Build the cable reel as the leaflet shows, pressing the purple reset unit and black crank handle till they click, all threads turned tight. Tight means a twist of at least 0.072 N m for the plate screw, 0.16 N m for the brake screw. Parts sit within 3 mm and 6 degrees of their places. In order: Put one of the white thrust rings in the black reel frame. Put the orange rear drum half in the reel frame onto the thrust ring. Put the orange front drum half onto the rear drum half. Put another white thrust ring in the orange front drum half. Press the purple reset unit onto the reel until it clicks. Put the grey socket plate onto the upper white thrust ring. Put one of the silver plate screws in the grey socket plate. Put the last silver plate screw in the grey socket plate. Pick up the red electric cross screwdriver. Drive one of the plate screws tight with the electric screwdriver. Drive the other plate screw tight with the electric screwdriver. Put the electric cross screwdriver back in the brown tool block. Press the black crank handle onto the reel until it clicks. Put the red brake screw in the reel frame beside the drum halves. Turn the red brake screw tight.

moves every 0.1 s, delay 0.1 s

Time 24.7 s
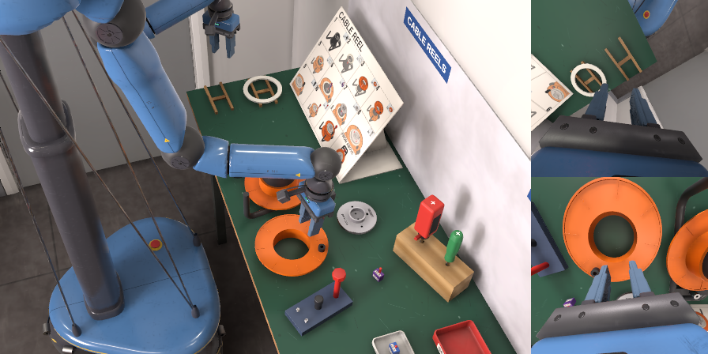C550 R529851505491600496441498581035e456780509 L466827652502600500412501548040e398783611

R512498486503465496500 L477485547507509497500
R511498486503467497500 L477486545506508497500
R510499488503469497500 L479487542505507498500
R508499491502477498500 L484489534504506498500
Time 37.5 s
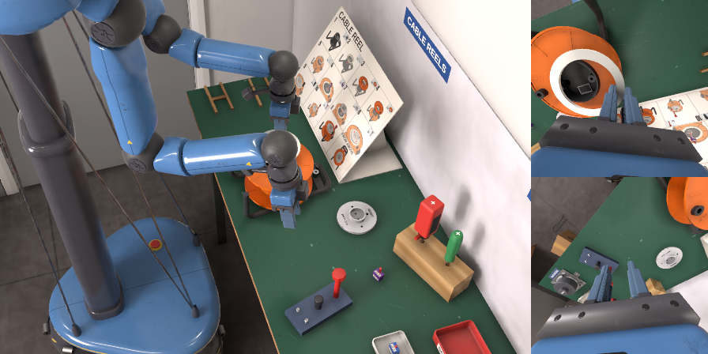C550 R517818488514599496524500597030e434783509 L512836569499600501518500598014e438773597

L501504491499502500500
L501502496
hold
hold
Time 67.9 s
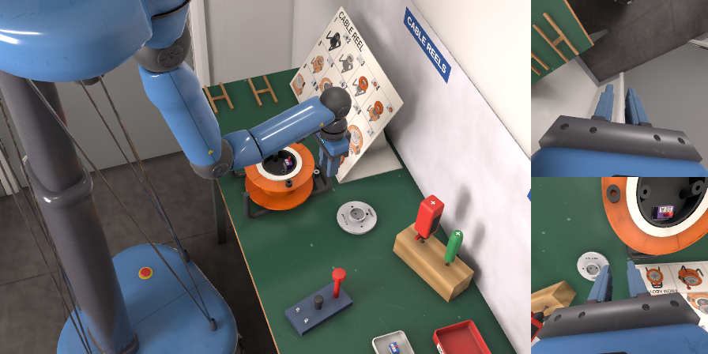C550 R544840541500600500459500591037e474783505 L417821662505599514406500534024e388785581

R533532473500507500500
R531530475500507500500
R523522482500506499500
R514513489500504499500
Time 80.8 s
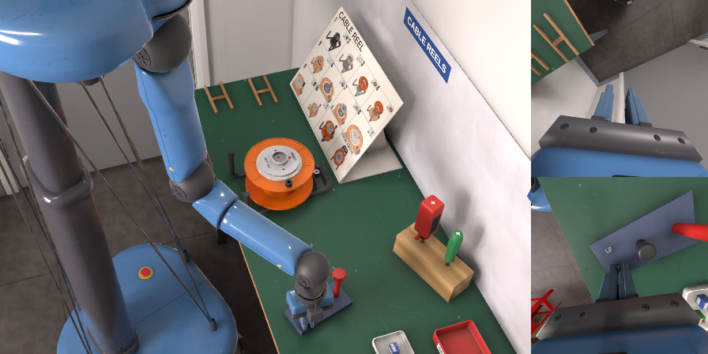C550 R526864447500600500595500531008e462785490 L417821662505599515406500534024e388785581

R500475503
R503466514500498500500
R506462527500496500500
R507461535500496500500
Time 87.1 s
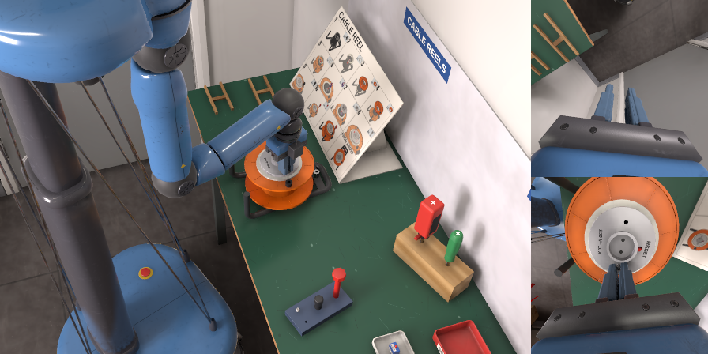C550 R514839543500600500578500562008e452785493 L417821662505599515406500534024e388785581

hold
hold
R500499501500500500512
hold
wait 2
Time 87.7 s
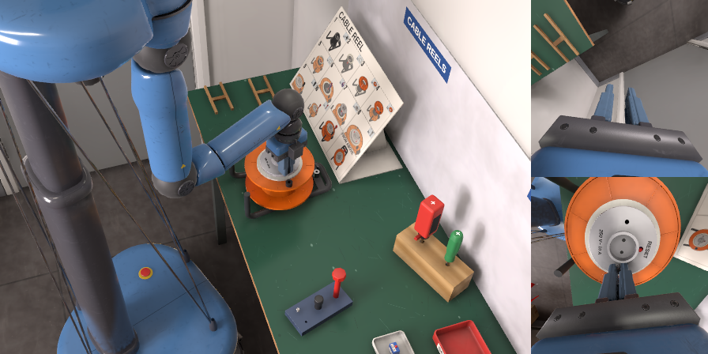C550 R514839543500600500578500562016e452785493 L417821662505599515406500534024e388785581

hold
hold
R500495498500499500500
R501486494500498500500
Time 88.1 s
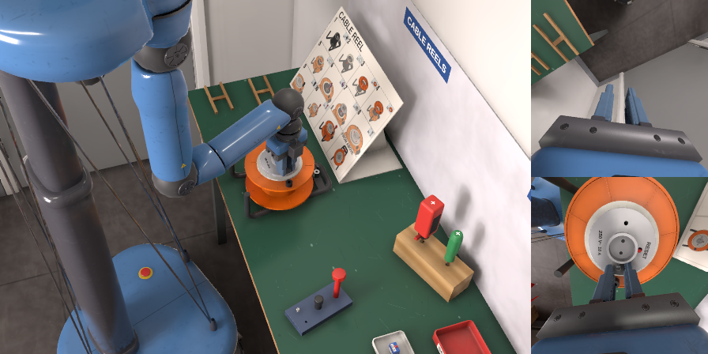C550 R514839543500600500578500562020e452785493 L417821662505599515406500534024e388785581

R506485483500495500500
R512492468500490500500
R516498457500487500500
R517500452500486500500
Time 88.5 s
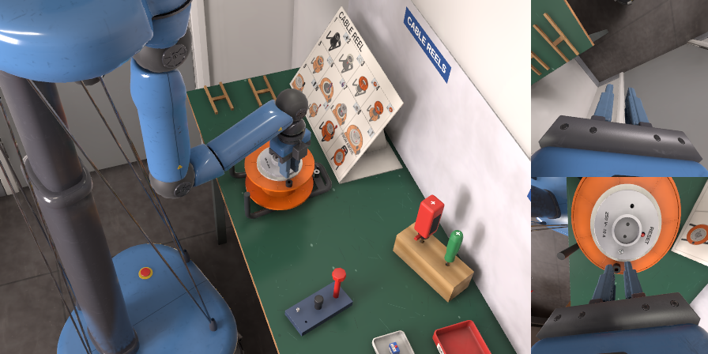C550 R518834533500600500571500570020e449785492 L417821662505599514406500534024e388785581

R517500451500485500500
R517500451499485500500
R516500451499485500500
R514500450499484500500
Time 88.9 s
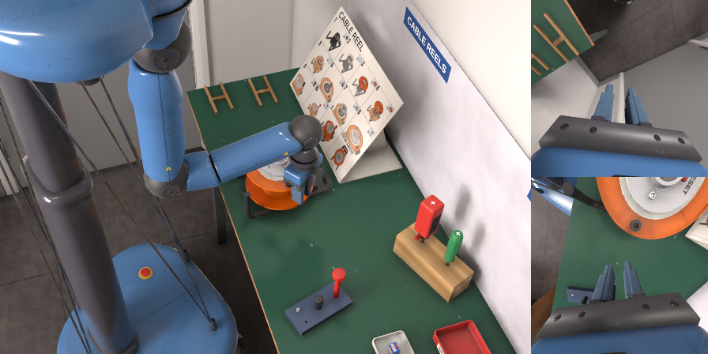C550 R525834512499600500554500584020e448785494 L417821662505599515406500534024e388785581

R509504450499484500500
R502511450499485500500
R497517451499485499500
R494520453499485499500
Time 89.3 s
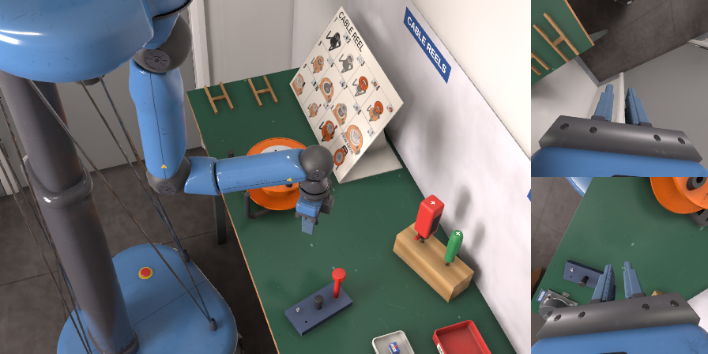C550 R528837491499600500533500594020e448785495 L417821662505599514406500534024e388785581

R493522453499485500500
R494523453499485500500
R494522455499485500500
R494521457499486500500
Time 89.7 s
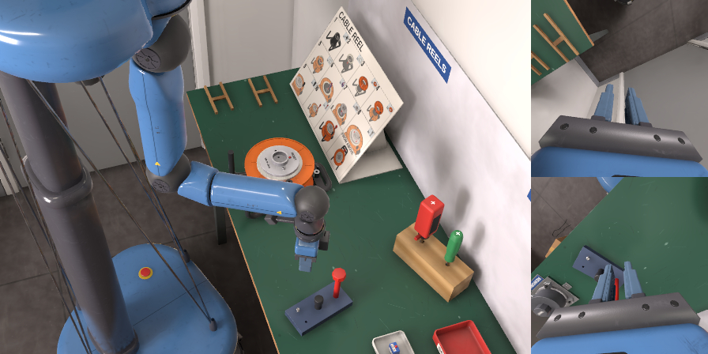C550 R525847470500600500511500599020e450785496 L417821662505599514406500534024e388785581

R495517464499488500500
R497512476499492500500
R498507486499495500500
R499503492
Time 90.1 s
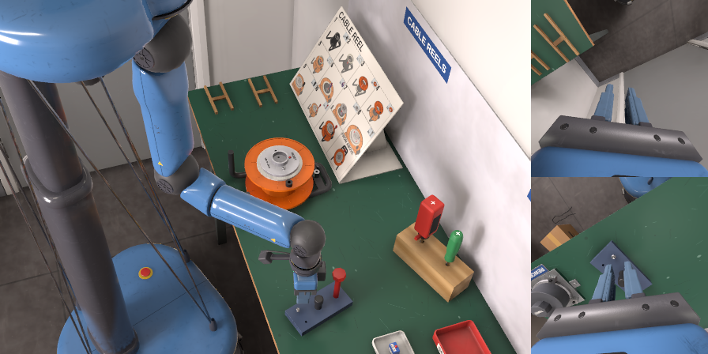C550 R523853457500600500495500600020e454785495 L417821662505599515406500534024e388785581

R499501497500499500500
R500500499
hold
hold
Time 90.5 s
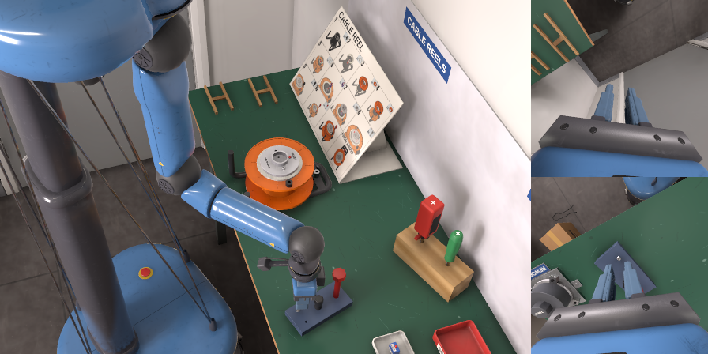C550 R523854456500600500494500600020e454785495 L417821662505599515406500534024e388785581

hold
hold
R500508500
R500516500
R500518500
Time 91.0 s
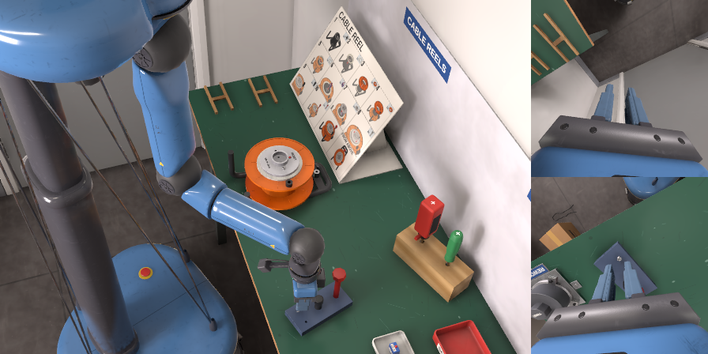C550 R523857456500600500494500600020e455785495 L417821662505599515406500534024e388785581

R500517500500501499500
R500514500
R499510500
R500505500
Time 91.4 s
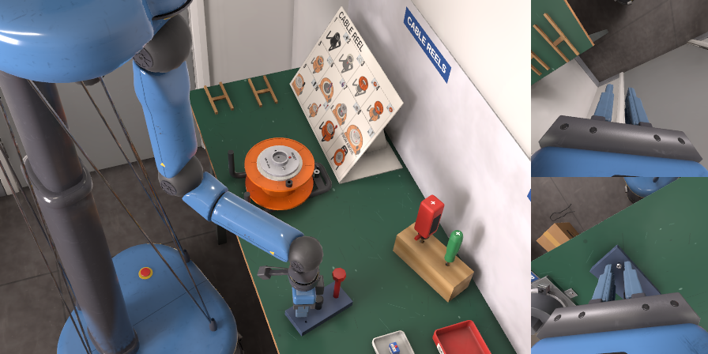C550 R523864456500600500495500600020e455785494 L417821662505599515406500534024e388785581

hold
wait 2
R499500500500500500480
hold
hold
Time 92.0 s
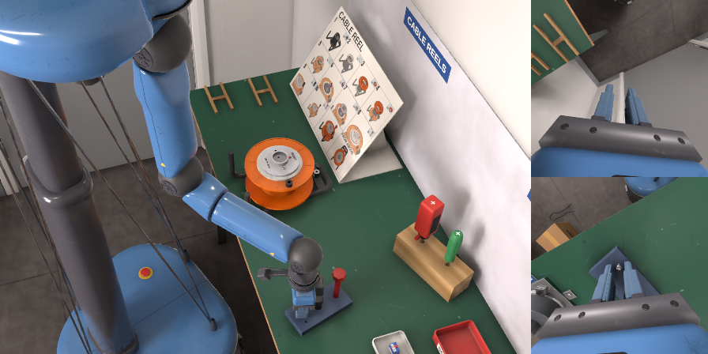C550 R523864456500600500495500600020e455785494 L417821662505599515406500534024e388785581

hold
hold
hold
hold
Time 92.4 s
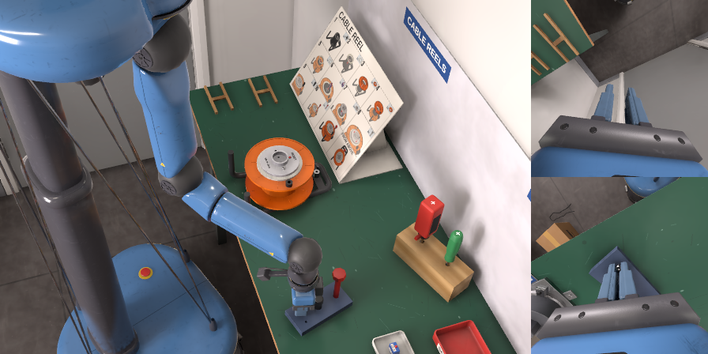C550 R523864456501600500495500600008e455785494 L417821662505599515406500534024e388785581

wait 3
R500488500
R501476504500498500500
R501470518500493500500
R501469533500487501500
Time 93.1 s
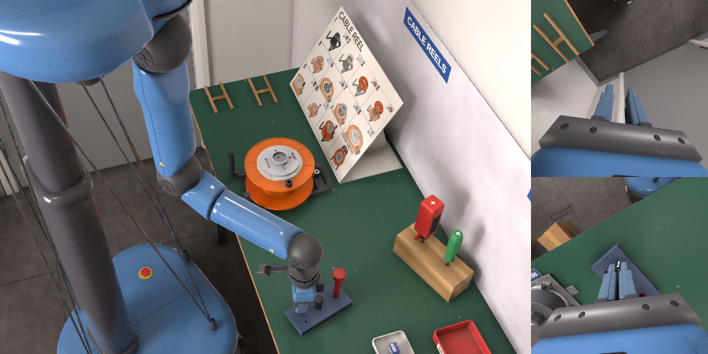C550 R523857457501600500492500600008e452785496 L417821662505599515406500534024e388785581

R501469542500483500500
R502470546500481500500
R502471547501480500500
R502472547501480500500
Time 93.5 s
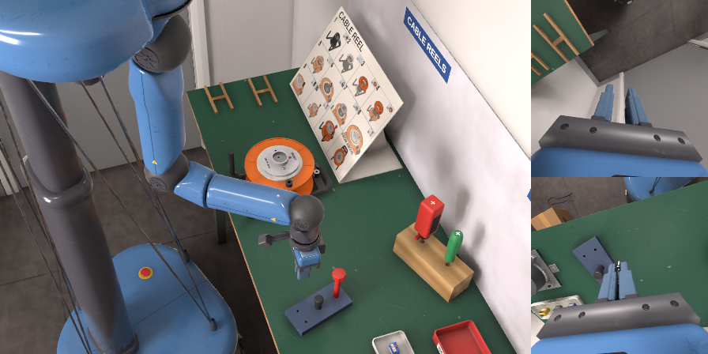C550 R524844476501600499467501594008e446785497 L417821662505599515406500534024e388785581

R502472548501481501500
R502472548501481501500
R501473549501480500500
R500476551501480500500
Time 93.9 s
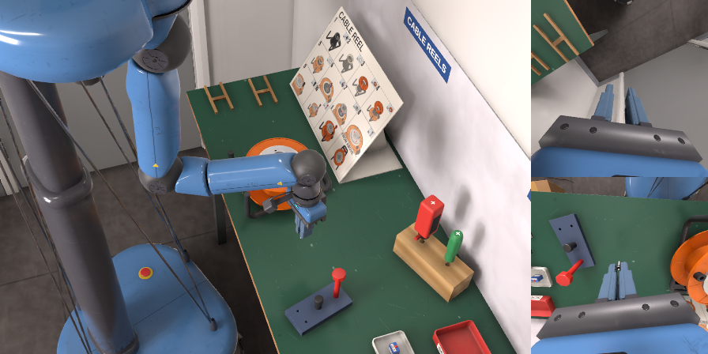C550 R524832496500600499441501581008e445785494 L417821662505599515406500534024e388785581

R499480553501480500500
R498484554501480500500
R496490554501480501500
R494494555501480501500
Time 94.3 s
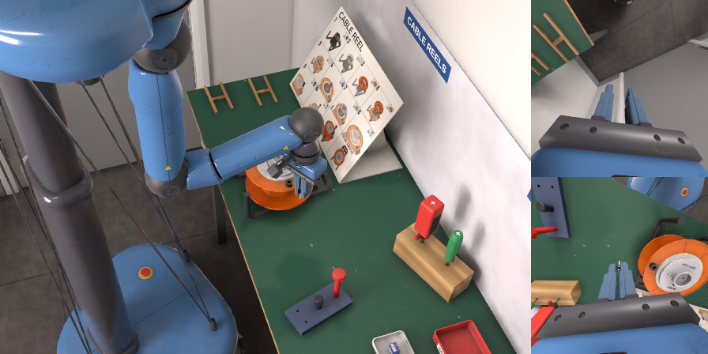C550 R523823519501600500420501560008e451785494 L417821662505599515406500534024e388785581

R493497556501480500500
R492500556500480500500
R488504555500480500500
R482508552501480500500
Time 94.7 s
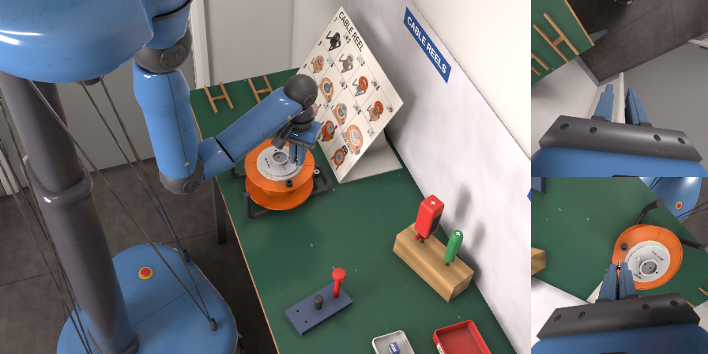C550 R520823543501600499406501534008e458785498 L417821662505599515406500534024e388785581

R475514545501480500500
R472518536501482501500
R479517523501488501500
R489514512501494500500
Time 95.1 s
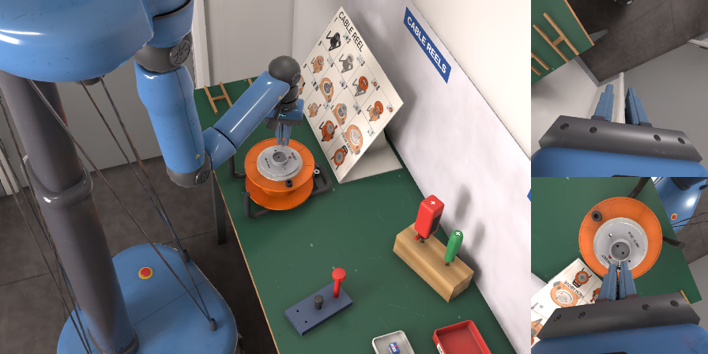C550 R509829560500600499400500507008e459785500 L417821662505599515406500534024e388785581

R495510505501497500500
R498506502
hold
hold
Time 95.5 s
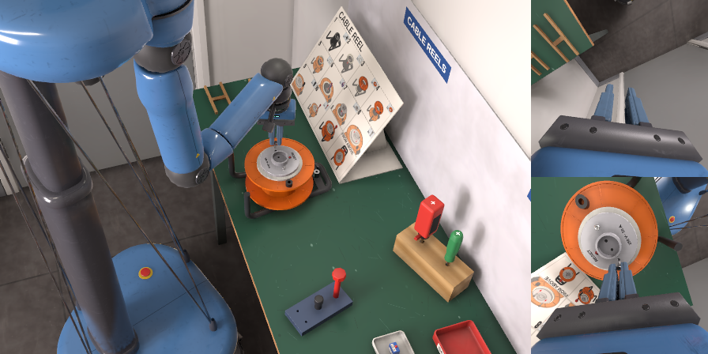C550 R507833563500600500400500503008e458785500 L417821662505599515406500534024e388785581

R499500500
hold
hold
hold
R501504500
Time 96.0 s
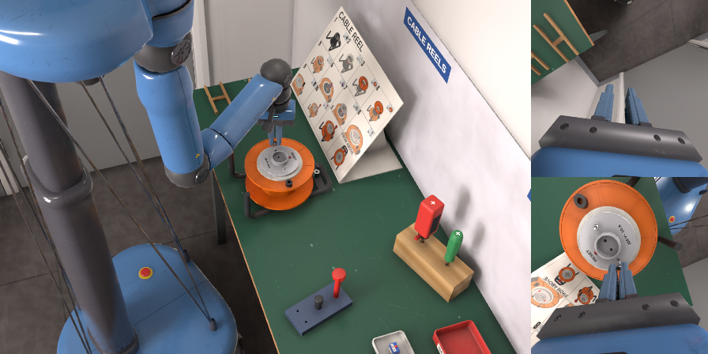C550 R507833563500600500400500503008e458785500 L417821662505599515406500534024e388785581

R501508500499500500500
R500509500
R499507500
hold
